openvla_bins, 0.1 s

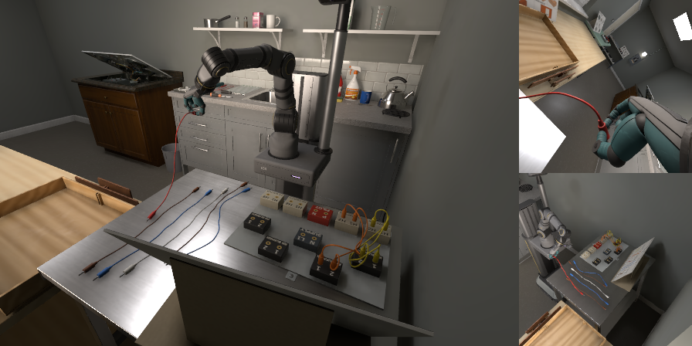R -216 -199 880, 1 75 66, -85 -35 41, 2, tips 15 28 90, 16 48 92, 6 38 52. Base. Camera 621, 1 -87 -49

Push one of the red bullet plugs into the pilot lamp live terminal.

118 135 108 99 123 152 0 128 128 128 128 128 128 128 128 128 128 128 128
